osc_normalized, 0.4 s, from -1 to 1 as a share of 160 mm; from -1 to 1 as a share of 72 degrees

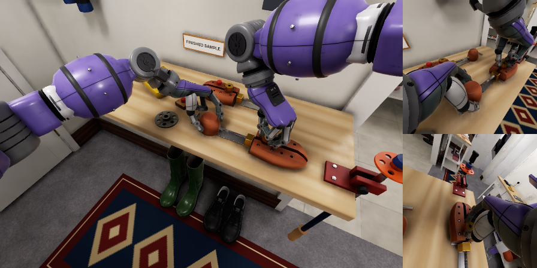R 503 -94 55, 0 0 -100, -68 -73 0, 17, tips 14 31 124, 24 61 125, 6 64 125, -10 42 56. L 548 59 30, -38 -43 -82, -75 67 0, 48, tips 16 -15 124, 24 -78 125, 7 -79 125, -11 -43 56. Base. Camera 178 14 405, 65 12 -75, 18 -98 0

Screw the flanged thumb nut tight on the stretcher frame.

[0.002, -0.003, 0.000, -0.003, 0.002, -0.529, 0.96, 0.000, 0.000, 0.000, 0.000, 0.000, 0.000, 0.000, 0.000, 0.000, 0.000, 0.000, 0.000, 0.000, 0.000, 0.000, 0.000, 0.000, 0.000, 0.31, 0.000, 0.000, 0.000, 0.000, 0.000, 0.000, 0.000, 0.000, 0.000, 0.000, 0.000, 0.000, 0.000, 0.000, 0.000]
